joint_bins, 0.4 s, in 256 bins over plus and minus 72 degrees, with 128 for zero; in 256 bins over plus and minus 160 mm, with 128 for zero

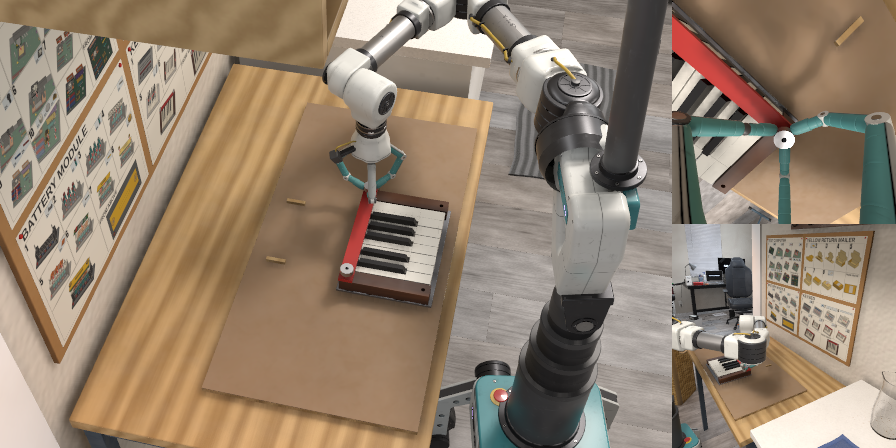R joints 98 70 -96 122 -92 87 -41, 403 -261 38, 0 -1 -100, 5 -100 1, 20, tips 0 -16 166, 15 7 166, -14 9 167. Torso joints 282. Base. Camera 419 1043 1513, 3 -64 -77, -100 -3 -1

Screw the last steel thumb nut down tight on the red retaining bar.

128 128 128 128 128 127 212 7 128 128 128 127 128 128 128 128 128 128 128 128 128
